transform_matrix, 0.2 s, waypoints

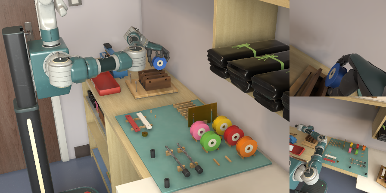R 626 223 141, 21 -3 -98, 98 -6 21, 71, tips 15 5 124, 24 91 126, 6 91 125, -10 43 56, -22 42 51. Base. Camera -57 -1569 833, 28 86 -43, 94 -33 -4
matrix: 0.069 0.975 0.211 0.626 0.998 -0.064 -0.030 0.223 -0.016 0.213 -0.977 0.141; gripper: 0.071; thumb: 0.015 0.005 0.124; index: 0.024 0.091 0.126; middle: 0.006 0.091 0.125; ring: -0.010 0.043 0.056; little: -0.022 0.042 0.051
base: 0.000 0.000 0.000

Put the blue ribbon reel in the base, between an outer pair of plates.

matrix: 0.067 0.974 0.217 0.630 0.998 -0.063 -0.024 0.243 -0.010 0.218 -0.976 0.137; gripper: 0.056; thumb: 0.015 0.015 0.124; index: 0.023 0.085 0.126; middle: 0.006 0.086 0.125; little: -0.021 0.041 0.051
